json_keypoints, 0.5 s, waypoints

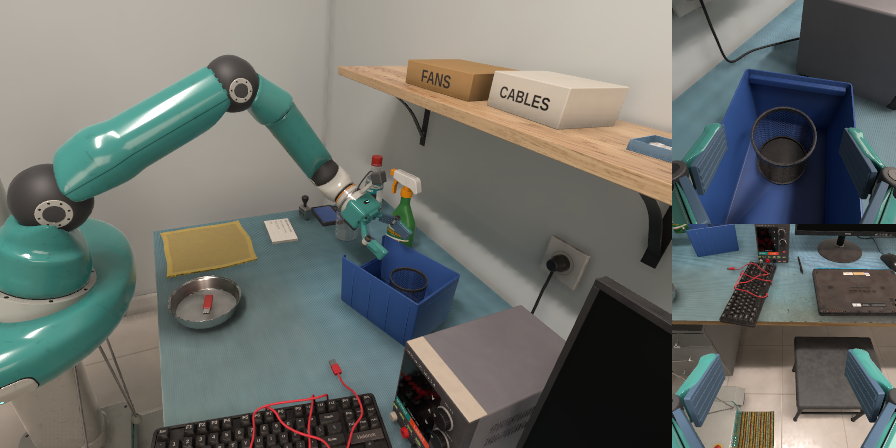R 515 -35 357, 1 88 -47, 100 2 5, 96. L 156 788 167, 78 42 -46, 47 -88 0, 91. Camera 729 370 602, -79 37 -49, 40 91 5
{"right": {"points": [514.3, -140.6, 413.9, 457.1, -36.1, 354.2, 572.9, -33.6, 360.2]}, "left": {"points": [61.5, 737.5, 222.0, 181.6, 738.9, 166.8, 129.5, 836.7, 167.2]}}

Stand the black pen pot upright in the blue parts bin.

{"right": {"points": [514.3, -140.9, 414.0, 457.2, -36.3, 354.3, 573.0, -33.9, 360.3]}, "left": {"points": [19.9, 715.4, 272.9, 133.1, 709.6, 202.8, 78.8, 812.0, 202.5]}}
